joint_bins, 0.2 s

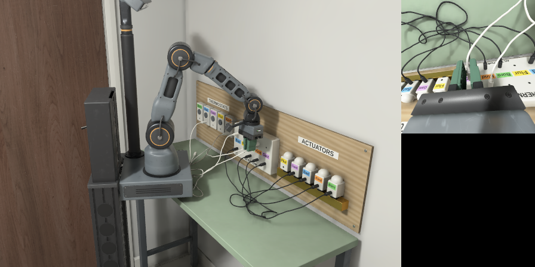R joints 3 9 121 -1 52 -28, 421 -21 207, -3 -1 -100, -43 90 0, 12. Torso joints 576. Base. Camera 69 -1516 837, 9 93 -35, 99 -10 0

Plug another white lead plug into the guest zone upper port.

126 135 123 128 125 130 0 128 128 128 128
